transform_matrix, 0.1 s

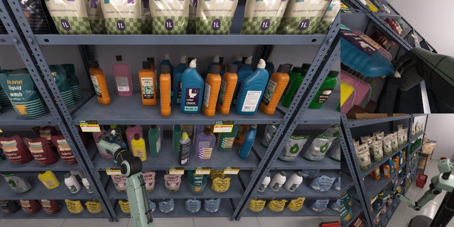R 694 313 1023, 99 14 4, -14 99 1, 20, tips 20 39 147, 30 80 150, 7 76 149, -13 48 73. Base. Head 0 31. Camera 119 1 1513, 85 0 -52, 0 -100 0
matrix: 0.036 -0.139 0.990 0.694 0.014 0.990 0.139 0.313 -0.999 0.009 0.037 1.023; gripper: 0.020; thumb: 0.020 0.039 0.147; index: 0.030 0.080 0.150; middle: 0.007 0.076 0.149; ring: -0.013 0.048 0.073
base: 0.000 0.000 0.000
head: 0.000 0.550

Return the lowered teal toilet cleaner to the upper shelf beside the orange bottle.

matrix: 0.035 -0.138 0.990 0.694 0.008 0.990 0.138 0.312 -0.999 0.003 0.036 1.022; gripper: 0.005; thumb: 0.022 0.060 0.140; index: 0.029 0.065 0.145; middle: 0.007 0.064 0.144; ring: -0.013 0.049 0.071
